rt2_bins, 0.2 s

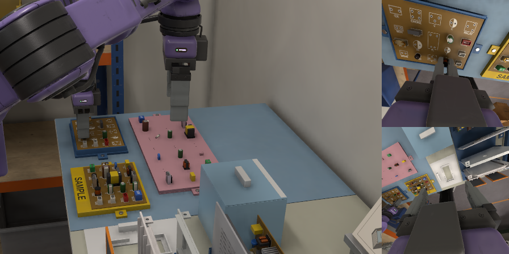R 413 -240 1115, 0 0 -100, -28 -96 0, 94. L 334 231 842, -1 0 -100, -10 -100 0, 13. Base. Camera 106 -1045 1484, 35 83 -44, 93 -36 4

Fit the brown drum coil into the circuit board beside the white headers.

0 128 128 128 128 128 128 0 128 128 126 128 128 130 235 128 128 128
